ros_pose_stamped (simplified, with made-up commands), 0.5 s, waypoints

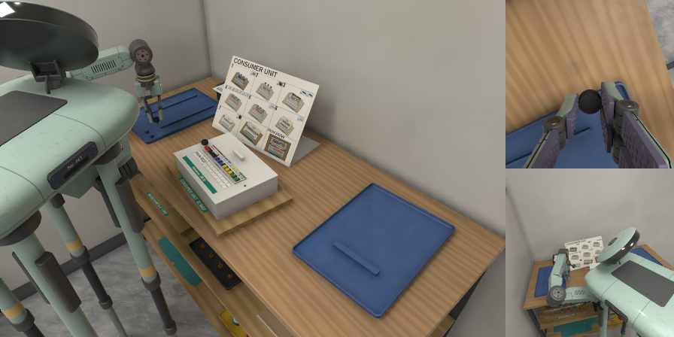R 581 91 134, 1 1 -100, -55 83 0, 22. Base. Camera -383 -712 829, 71 31 -63, 37 -93 -4
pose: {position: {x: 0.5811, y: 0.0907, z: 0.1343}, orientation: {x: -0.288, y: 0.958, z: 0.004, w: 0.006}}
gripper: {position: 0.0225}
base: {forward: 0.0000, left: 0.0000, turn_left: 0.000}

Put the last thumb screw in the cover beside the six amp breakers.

pose: {position: {x: 0.5069, y: -0.0670, z: 0.1455}, orientation: {x: -0.546, y: 0.838, z: -0.001, w: 0.000}}
gripper: {position: 0.0136}
base: {forward: 0.0000, left: -0.0001, turn_left: 0.000}
